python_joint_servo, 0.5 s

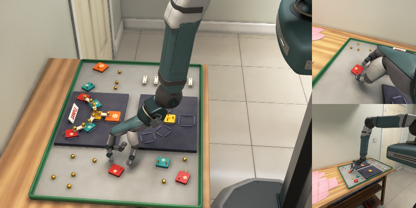R joints -24 75 98 -39 45, 578 268 45, 9 50 -86, 98 -18 0, 23, tips 15 20 125, 15 73 126, 6 44 74. Torso joints 875. Base. Camera 392 1045 945, 8 -75 -66, -100 -10 -1
arm.servo_j([-0.417, 1.302, 1.704, -0.677, 0.781])
arm.gripper.move(0.023)
arm.move_thumb(0.015, 0.020, 0.125)
arm.move_index(0.015, 0.073, 0.126)
arm.move_middle(0.006, 0.044, 0.074)
torso.move(0.875)
base.move(0.000, 0.000, 0.000)

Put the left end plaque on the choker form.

arm.servo_j([-0.431, 1.450, 1.583, -0.838, 0.990])
arm.gripper.move(0.027)
arm.move_thumb(0.015, 0.018, 0.125)
arm.move_index(0.015, 0.076, 0.126)
